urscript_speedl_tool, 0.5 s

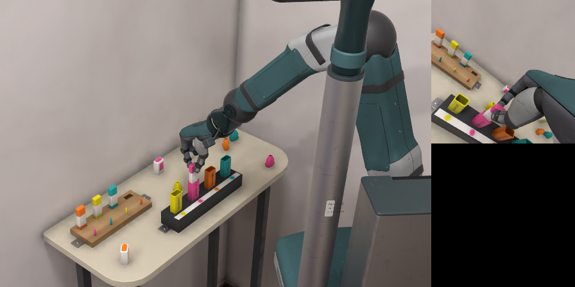R -20 952 1318, -3 100 -1, -72 -1 69, 0, tips 15 35 124, 16 58 126, 7 43 69. Base. Camera 1083, 2 56 83, 100 -3 0

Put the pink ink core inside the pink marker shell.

speedl(in_tool([-0.002, -0.002, 0.054, 0.00, 0.00, 0.00]), a=5)
rq_move(255)
set_thumb([0.000, 0.000, 0.000])
set_index([0.000, 0.000, 0.000])
set_middle([0.000, 0.000, 0.000])
set_base([0.000, 0.000, 0.000])
